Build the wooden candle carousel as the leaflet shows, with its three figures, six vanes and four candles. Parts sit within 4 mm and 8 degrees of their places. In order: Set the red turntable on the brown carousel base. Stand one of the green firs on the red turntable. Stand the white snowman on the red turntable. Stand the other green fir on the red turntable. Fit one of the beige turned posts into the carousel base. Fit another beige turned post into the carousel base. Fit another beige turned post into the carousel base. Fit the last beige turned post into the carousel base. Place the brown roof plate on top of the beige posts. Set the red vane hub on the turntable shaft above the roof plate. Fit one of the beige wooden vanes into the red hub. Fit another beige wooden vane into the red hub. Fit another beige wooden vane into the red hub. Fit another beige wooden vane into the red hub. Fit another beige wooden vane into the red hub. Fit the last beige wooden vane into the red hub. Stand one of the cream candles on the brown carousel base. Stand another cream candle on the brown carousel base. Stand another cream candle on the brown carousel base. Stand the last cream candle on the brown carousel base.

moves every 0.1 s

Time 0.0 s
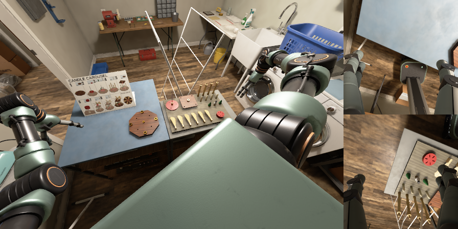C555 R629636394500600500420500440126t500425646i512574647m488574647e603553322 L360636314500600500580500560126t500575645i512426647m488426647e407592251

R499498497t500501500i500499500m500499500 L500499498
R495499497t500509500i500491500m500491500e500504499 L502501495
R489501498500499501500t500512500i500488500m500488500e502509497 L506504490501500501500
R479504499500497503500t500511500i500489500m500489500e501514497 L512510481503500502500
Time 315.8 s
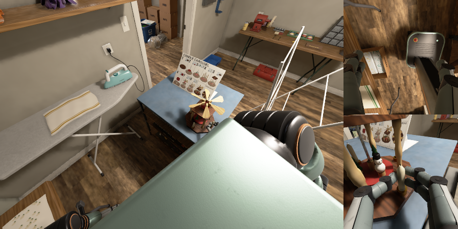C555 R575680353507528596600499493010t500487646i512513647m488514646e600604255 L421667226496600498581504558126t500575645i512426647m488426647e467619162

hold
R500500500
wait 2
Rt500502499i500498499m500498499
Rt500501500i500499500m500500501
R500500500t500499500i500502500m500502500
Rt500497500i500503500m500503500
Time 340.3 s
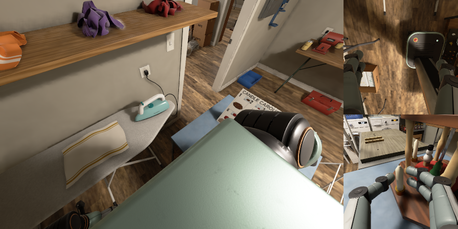C555 R641679265524529407403497474020t500481645i512518647m488518647e607596280 L421667226496600498581504558126t500575645i512426647m488426647e467619162

R495485514500497501500
R493483519499494502500
R491483524499489502500
R490484529499485503500t500496500i500504500m500504500
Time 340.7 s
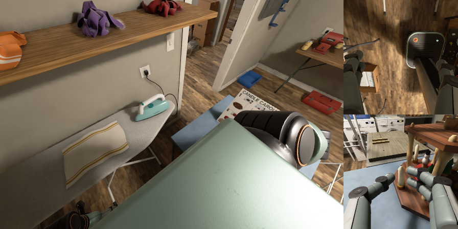C555 R639673274532529410407495465021t500481645i512518647m488519647e611589283 L421667226496600498581504558126t500575645i512426647m488426647e466619162

R489485531499483503500t500487500i500513500m500512500
R489485531499483503500t500486500i500514500m500514500
R489485530500483503500
R489484531500482503500
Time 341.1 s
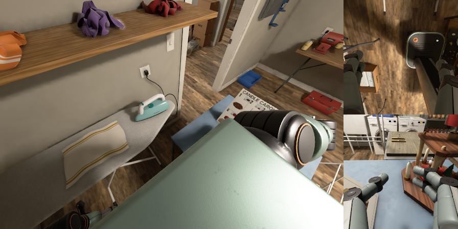C555 R635667287553531421419490442046t500468645i512531647m488531647e613584289 L421667226496600498581504558126t500575645i512426647m488426647e467618162

R489484531500482502500
R489485530501482502500
R490485528501483501500
R491487524501485501500
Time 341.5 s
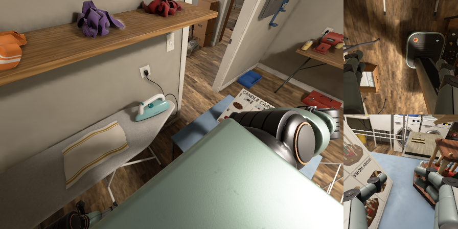C555 R632660301571533438438489422050t500466645i512533647m488533647e613578294 L421667226496600498581504558126t500575645i512426647m488426647e467619162

R493490518501489501500
R496494511500493500500
R498497505500497500500
hold
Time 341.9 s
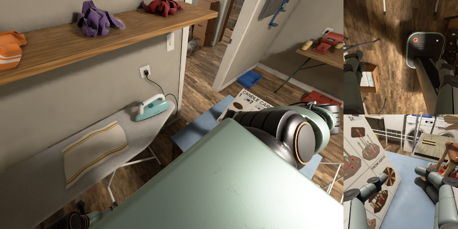C555 R630658307578535447448489416050t500466645i512533647m488533647e613576297 L421667226496600498581504558126t500575645i512426647m488426647e467619162

hold
hold
hold
hold
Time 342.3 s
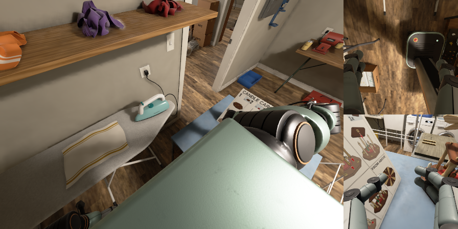C555 R630658307577535447447489416050t500466645i512533647m488533647e613576297 L421667226496600498581504558126t500575645i512426647m488426647e467618162

hold
hold
hold
hold
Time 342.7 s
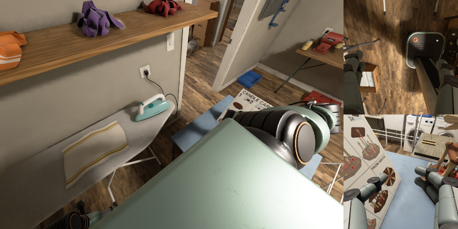C555 R630658307577535447447489416050t500466645i512533647m488533647e613576297 L421667226496600498581504558126t500575645i512426647m488426647e467618162

done
